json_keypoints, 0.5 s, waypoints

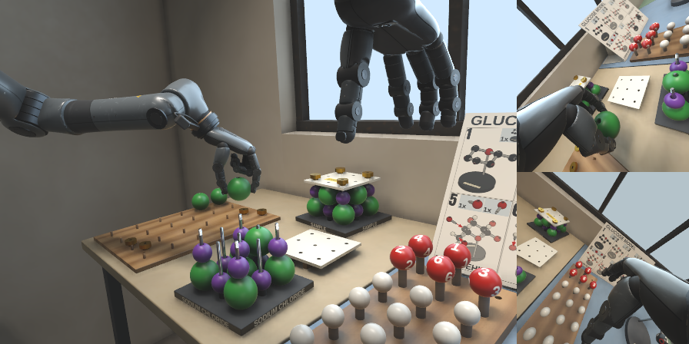R 502 -340 292, 0 0 -100, 100 0 0, 96, tips 17 -13 122, 29 106 123, 6 107 125, -18 107 121. L 593 87 140, 0 0 -100, -87 50 0, 28, tips 16 -15 124, 26 -74 125, 6 -45 63, -14 -42 56. Base. Camera 174 -570 329, 57 80 -20, 80 -59 -8
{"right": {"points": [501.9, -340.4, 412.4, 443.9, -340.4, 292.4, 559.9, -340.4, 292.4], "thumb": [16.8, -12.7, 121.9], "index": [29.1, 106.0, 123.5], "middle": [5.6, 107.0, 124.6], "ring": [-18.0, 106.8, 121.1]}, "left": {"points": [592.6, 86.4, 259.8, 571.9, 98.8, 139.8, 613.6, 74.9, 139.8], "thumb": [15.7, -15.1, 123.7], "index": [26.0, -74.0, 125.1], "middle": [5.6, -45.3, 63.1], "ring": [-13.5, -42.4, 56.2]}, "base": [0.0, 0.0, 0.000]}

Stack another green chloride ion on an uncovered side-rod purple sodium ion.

{"right": {"points": [501.6, -340.6, 412.2, 443.6, -340.6, 292.2, 559.6, -340.6, 292.2]}, "left": {"points": [504.0, -86.5, 299.6, 489.1, -77.7, 179.7, 517.4, -95.0, 179.5], "thumb": [19.7, -32.1, 120.7], "index": [25.0, -57.8, 121.7], "ring": [-13.4, -42.0, 56.5]}, "base": [0.1, 0.1, 0.000]}
